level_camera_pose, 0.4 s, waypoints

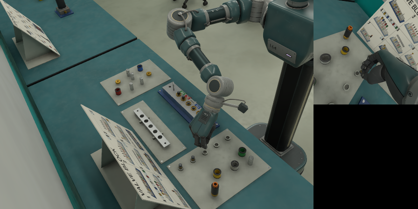R 87 867 636, 1 100 0, -67 1 -74, 3, tips 15 37 124, 24 57 125, 6 53 125, -10 41 57, -22 41 52. Base. Camera 1733, -8 71 70, 99 11 0
R522717409501600500433501426003t500500500i500500500m500500500r500500500l500500500 B500500500

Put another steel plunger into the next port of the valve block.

R514709447500600500421500439000t501506498i499496499m500498499
